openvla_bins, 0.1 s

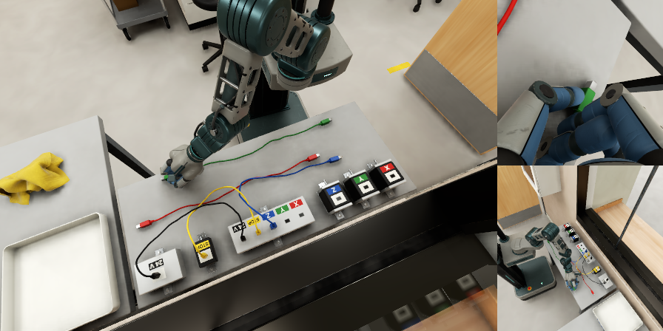R -253 38 751, -64 44 62, -25 -89 38, 8, tips 0 -7 157, -17 0 122, 0 20 159, 23 0 93. Base. Camera 717, -4 -38 -92

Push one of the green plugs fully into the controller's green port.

128 128 127 128 128 128 0 128 128 128 128 128 128 128 128 128 128 128 128 128 128 128
